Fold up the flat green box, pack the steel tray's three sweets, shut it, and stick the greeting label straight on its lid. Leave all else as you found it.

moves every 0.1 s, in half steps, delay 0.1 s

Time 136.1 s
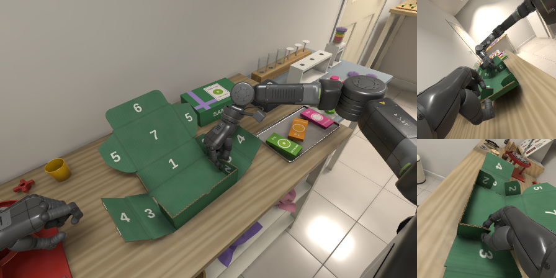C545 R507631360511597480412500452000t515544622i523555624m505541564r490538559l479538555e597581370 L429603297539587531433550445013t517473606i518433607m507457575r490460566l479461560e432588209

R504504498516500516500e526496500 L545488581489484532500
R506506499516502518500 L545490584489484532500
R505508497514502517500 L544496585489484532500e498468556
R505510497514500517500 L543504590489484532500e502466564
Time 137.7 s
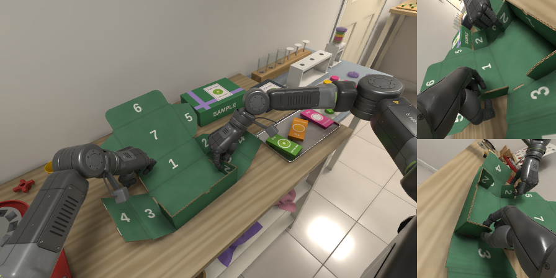C545 R507632360493600496412492452000t517546623i523557624m505541564r490538559l479538555e607581370 L446626343482597516434500425013t517473606i518433607m507457575r490460566l479461560e436583243

hold
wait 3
L498498499
hold
hold
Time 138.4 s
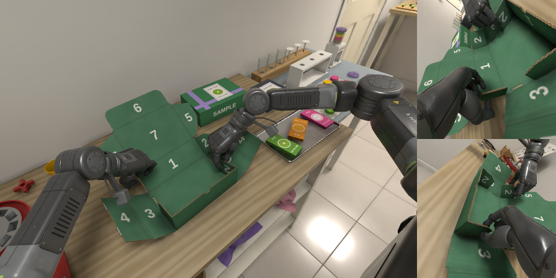C545 R507632360493600496412492452000t517546623i523557624m505541564r490538559l479538555e607581370 L446627343482597516434500425013t517473606i518433607m507457575r490460566l479461560e436583243

hold
Lt501495500i500505500
hold
hold
Lt500498500i501505500
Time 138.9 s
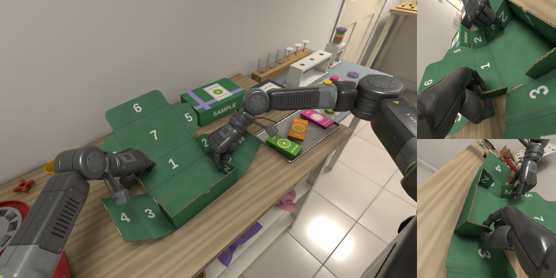C545 R507632360493600496412492452000t517546623i523557624m505541564r490538559l479538555e607581370 L446627343482597516434500425009t517470607i518436607m507457575r490460566l479461560e436583243

hold
Lt500498500i501505500
Lt500497500i500505500
Li500505500
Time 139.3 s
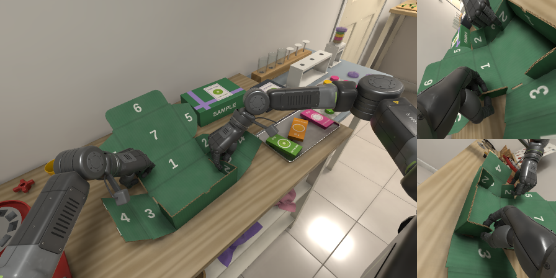C545 R507632360493600496412492452000t517546623i523557624m505541564r490538559l479538555e607581370 L446627343482597516434500425003t518467607i519441608m507457575r490460566l479461560e436583243

Lt500497500i500505500
Lt500501499i500500499
Lt501497498i501503498m500500498r500500499l500500499
Lt501491495i502507495m500500497r500500497l500500497
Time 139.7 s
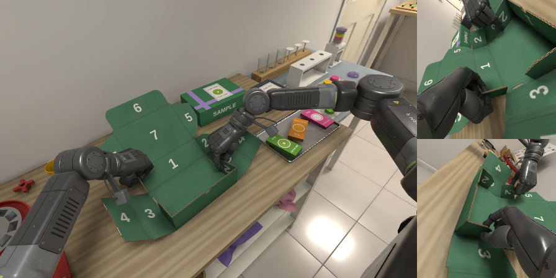C545 R507632360493600496412492452000t517546623i523557624m505541564r490538559l479538555e607581370 L446627343482597516434500425000t518465607i519447608m507457575r490460566l479461560e436583243

Lt502485491i503512492m500500497l501500497
Lt501488493m500500497r500500497
L505498494t501487493i501512493m500500497r500500497l501499497
L512496489t502486492i503514492m500500497
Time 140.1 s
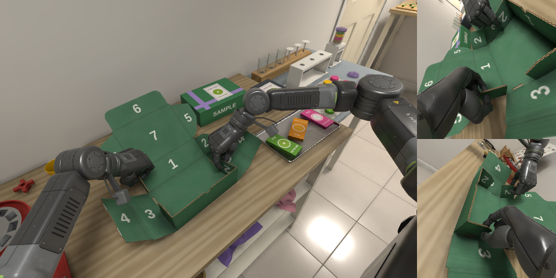C545 R507632360493600496412492452000t517546623i523557624m505541564r490538559l479538555e607581370 L446627343482597516433500425000t518462605i519448606m507457571r490460563l479461557e436583243

L521498484500498500500i503514491m500500497r500500497l500500498
L527502480500496500500t502485491i503515490m500500497r500500497l500500498
L529508480499494502500m500500497l500500498
L529512480499492502500
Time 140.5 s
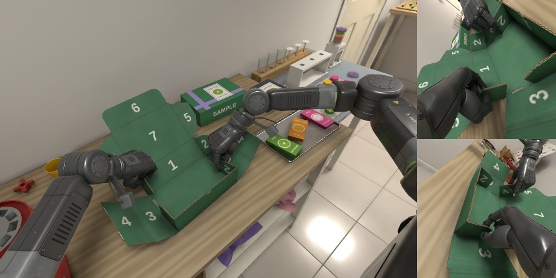C545 R507632360493600496413492452000t517547623i523557624m505541564r490538559l479538555e607581370 L450627341482597516435500424000t517462606i519448607m507456567r490460560l479460554e435583240

L527516480500490500500m500500497r500499498l500499498
L524520481498490499500
L521522484498492499500
L519522487498494499500i504516489m500499499r499499499l500499499
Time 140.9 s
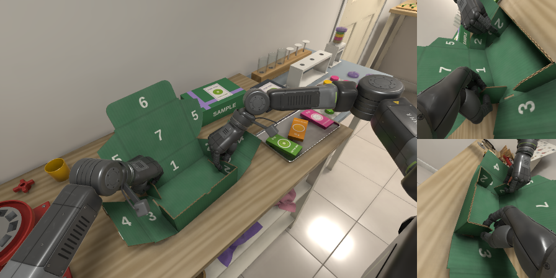C545 R507632360493600496413492452000t517547623i523557624m505541564r490538559l479538555e606581370 L455628337480597515440500420000t517462605i519448608m507456564r491459557l479459552e434583236

L515520489498496499500
L509518492497498497500
L507514495m500499500r500498499
hold
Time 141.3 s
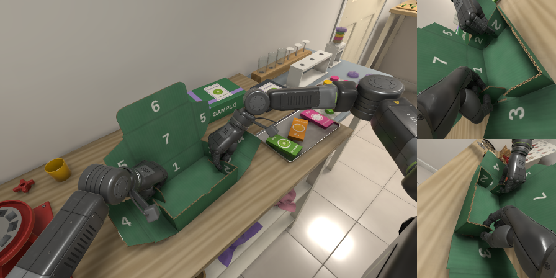C545 R507632360493600496412492452000t517547623i523557624m505541564r490538559l479538555e606581370 L458631335481597514442500418000t518462605i519448608m507456563r490459556l478458551e434583235

hold
hold
hold
L498508499
hold
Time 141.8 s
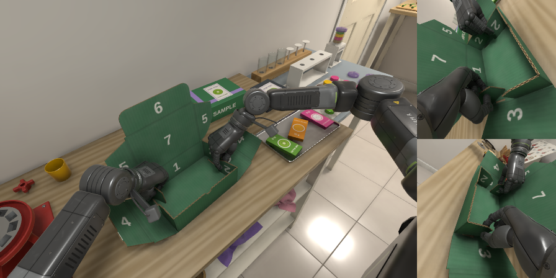C545 R507632360493600496412492452000t517547623i523557624m505541564r490538559l479538555e606581370 L458631335481597513442500418000t518462606i519448608m507455563r490457556l478458550e434584235

hold
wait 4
Lt501485492i504516488
hold
hold
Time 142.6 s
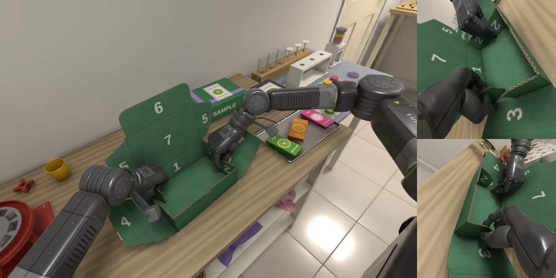C545 R507632360493600496412492452000t517547623i523557624m505541564r490538559l479538555e606581370 L458631335481597513442500418000t518462606i519448608m507455563r490457556l478458550e434584235

hold
R501510498 L501508498
R501512498498500496500 L503510497
R502512501492498494500 L505512494
R502514501488498493500 L505512494
R502514501486498491500 Le498496499
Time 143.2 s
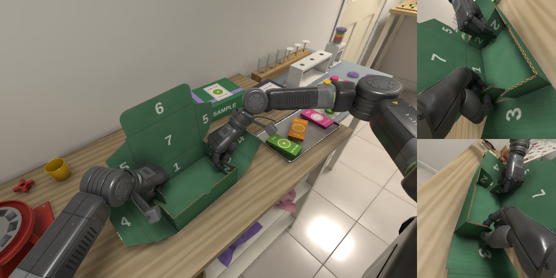C545 R507632360495600493413492452000t517547623i523557624m505541564r490538559l479538555e606581370 L458631334481597514442500418000t518462606i519448608m507455563r490457556l478458550e433584235

R502514501488498490500
R500516500488498490500
R500516500489500491500t500501498
R502518501492500494500t500501496 L501506498
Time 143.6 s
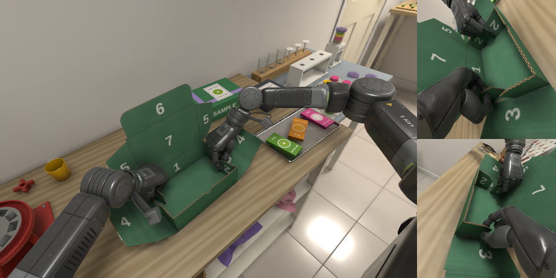C545 R506632360500599485413492452000t517546623i523557624m505541564r490537559l479538554e602582370 L458632334481597514442500418000t518462606i519448608m507455563r490457556l479458550e433583234

Rt499498497l501501501 L499500502
Rt502504495l501501502 L498494506i504516486
R504516501t503511495l501501503 L496490507
Rt504513494l501500504
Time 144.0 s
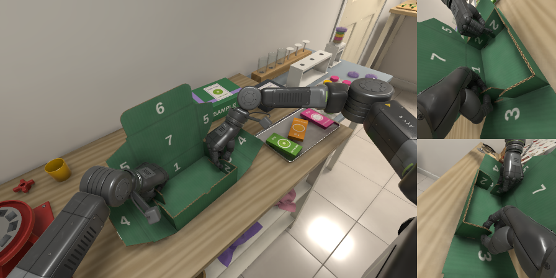C545 R506632360500599484413492452000t515540621i522552622m505541564r491538558l480538553e602583370 L458631335481597513442500418000t518462606i519448608m507455563r490457556l479458550e433583235

L499496502498500499500
hold
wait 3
L499502502
hold
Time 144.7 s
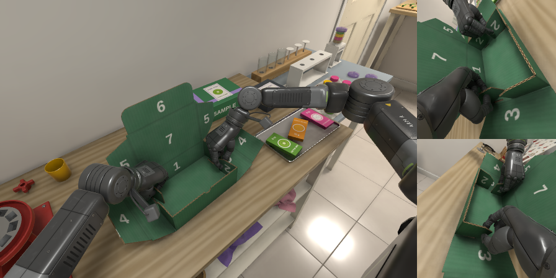C545 R506632360500599484413492452000t515542621i522553623m505541564r491538559l480538554e602583370 L458630335481597513442500419000t518462606i519448608m507455563r490457556l479458550e433582235

hold
hold
R504516498502500504500 L502500501
R504516498507498514500 L502504501
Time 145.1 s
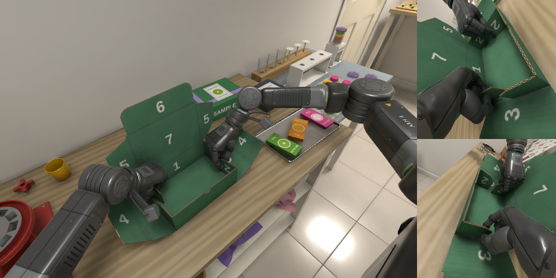C545 R506632360500599484413492452000t515542621i522553623m505541564r491538559l480538554e602583370 L458631335481597513442500419000t518462606i519448608m507455563r490457556l479458550e433583235

R505514497504492524500e531520497 L503506500
R507514498496488530500l501500501 L505506497
R507512501487484531500t503510496 L507506495t502486493
R506512502483482527500 L508510494
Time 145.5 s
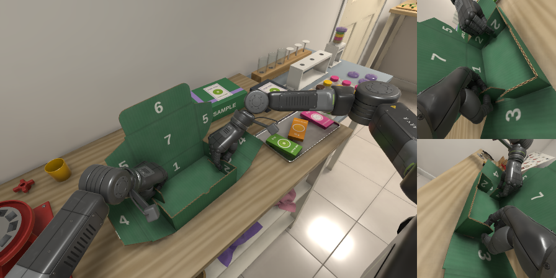C545 R506633360485598487417480448000t515543620i523554623m505541564r491538559l480538556e608586370 L458631335481597513442500418000t518462606i519448608m507455563r490457556l478458550e433583235

R504510501486488517500t503508497
Rt504508497i498489495
R501510498494496498500t504507497i498488495
R500510500492496494500
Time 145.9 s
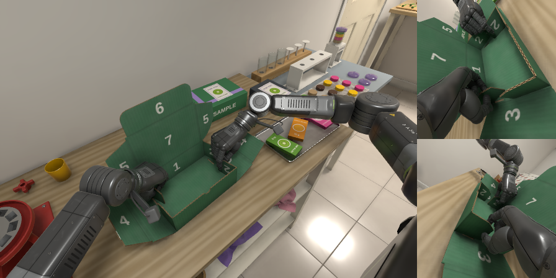C545 R506633360473594478425465444000t516544620i523555623m505541564r491538559l480538556e610592369 L458632335481597514442500418000t517462606i519449608m507455563r490457556l478458550e433583235

L503504497
Rt503507497 L501498498
Ri498489495 L500494503
L499490504
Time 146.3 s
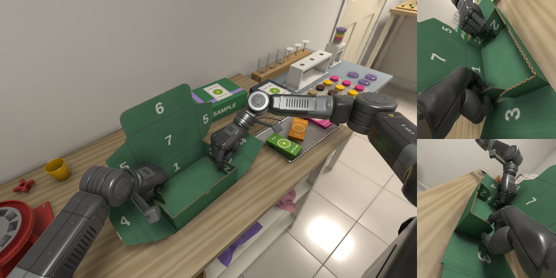C545 R506633360475594476425465444000t516544620i523555624m505541564r491538559l480538555e609593369 L458631335481597513442500418000t518463606i519449608m507455563r490457556l478458550e433583235

hold
R501512498495498496500 L499494502
hold
hold
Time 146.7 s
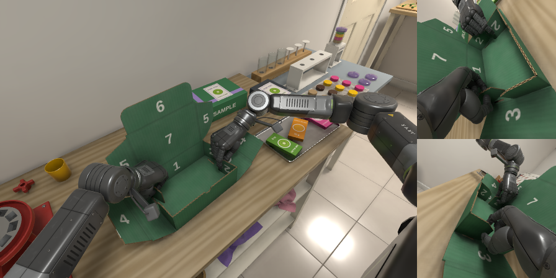C545 R506633360474594476425465444000t516543620i522555623m505541564r491538559l480538555e609593369 L458630335481597513442500418000t518463606i519449608m507455563r490457556l478458550e434583235

hold
R503512500 L503504497
L504508495
R503512500492496494500 L505512494
R502512501488494490500 L507510495
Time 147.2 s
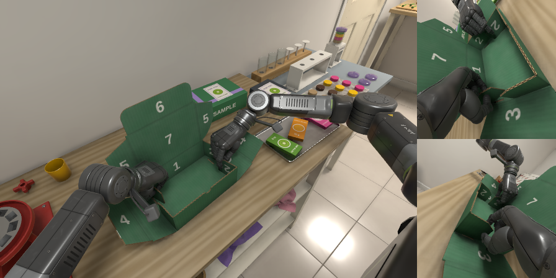C545 R506633360475594476425465443000t516543620i522555623m505541564r491538559l480538556e609593369 L458631335481597513442500418000t518463606i519449608m507455563r490457556l478458550e433583235

R500514503485494487500 L505508497
R500516503481494485500
R499518502485494487500 L499502502
L497498503
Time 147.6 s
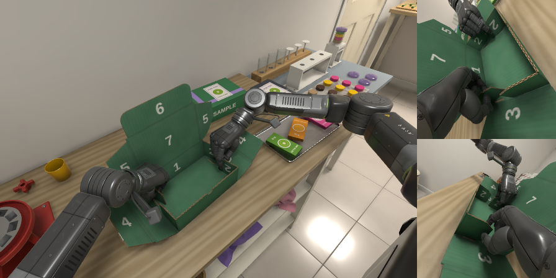C545 R507632360480593469426465443000t516543620i522555624m505541564r491538558l480538555e605593369 L459631334481597514442500418000t518463606i519449607m507455563r490457556l478458550e433583235

L495494506
Rl500500501 L496492507
Rt504507497 Li504516485
L497498503
